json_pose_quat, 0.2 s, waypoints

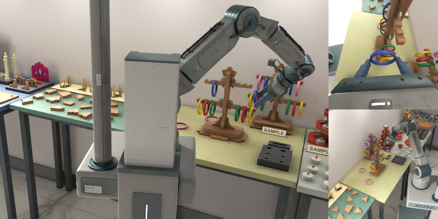R 428 -393 212, 33 58 -75, 94 -27 21, 75. Base. Camera -1018 -86 692, 93 6 -36, 8 -100 4
{"arm": {"position": [0.428, -0.393, 0.212], "rotation": [0.128, -0.724, -0.591, -0.333], "gripper": 0.075}, "base": [0.000, 0.000, 0.000]}

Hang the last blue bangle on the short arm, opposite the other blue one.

{"arm": {"position": [0.457, -0.400, 0.226], "rotation": [0.158, -0.696, -0.575, -0.399], "gripper": 0.071}}
